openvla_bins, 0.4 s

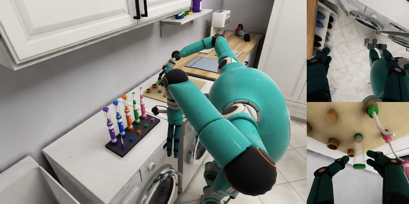R 52 -153 1445, -50 80 35, 29 53 -80, 42, tips 0 -30 146, 12 29 147, -12 29 147. L 84 131 686, 7 83 55, 26 -54 80, 126, tips 0 75 145, 12 -74 147, -12 -74 147. Base. Camera 772, -7 -83 -55

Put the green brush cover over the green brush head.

128 127 127 128 128 128 47 128 134 128 128 122 128 128 123 128 128 128 128 128 128 128 255 128 128 128 128 128 128 128 128 128 128 128 128
